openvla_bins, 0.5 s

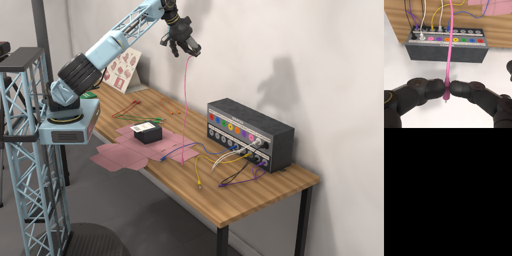R 4 -317 1979, 43 64 63, -58 -34 74, 4, tips 0 -16 158, 30 95 177, 0 12 161, -30 95 176. Base. Camera 1112, 0 -91 -42

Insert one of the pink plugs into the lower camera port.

108 166 167 128 127 128 0 128 128 128 128 128 128 128 128 128 128 128 128 128 128 128
